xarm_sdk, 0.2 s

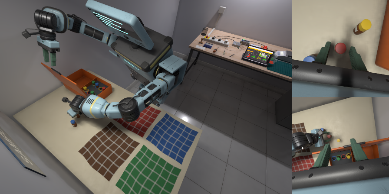R 564 -210 389, 36 8 -93, 23 -97 1, 50. L 584 -92 49, 11 -48 -87, -97 -23 0, 47. Base. Camera 638 592 831, -49 -45 -74, -72 69 6
right.set_servo_cartesian([564.0, -210.0, 389.1, 179.4, -21.7, 13.4])
right.set_gripper_position(385)
left.set_servo_cartesian([584.1, -91.9, 49.3, -180.0, -29.8, -76.7])
left.set_gripper_position(363)
base.move(0.0, 0.0, 0.0)

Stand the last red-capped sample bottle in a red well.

left.set_servo_cartesian([584.1, -91.8, 49.3, -180.2, -30.3, -76.6])
left.set_gripper_position(332)
base.move(0.0, 0.1, 0.0)
